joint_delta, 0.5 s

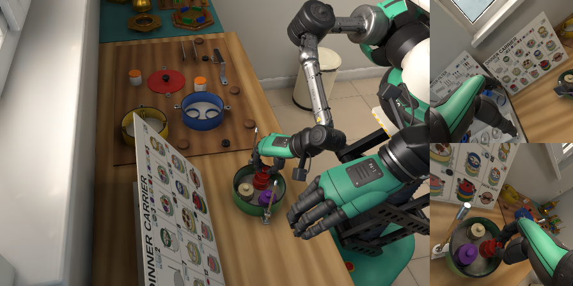R joints 114 -4 -108 85 74 -101 125, 498 59 78, 2 -11 -99, 76 -64 8, 7, tips 15 35 124, 24 57 125, 6 57 125, -10 43 56, -22 41 51. L joints 94 69 -45 106 78 -97 30, 505 334 315, 0 0 -100, -100 0 0, 96, tips 15 12 123, 21 -106 124, 4 -106 125, -13 -107 122, -28 -104 102. Torso joints 201. Base. Camera 751 587 802, -14 -66 -74, -98 19 2

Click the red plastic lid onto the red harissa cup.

R444469510455439448475493t501512496i499493498m500494497r500500500l500500500 L502499501499500498500500 T499 B500500500
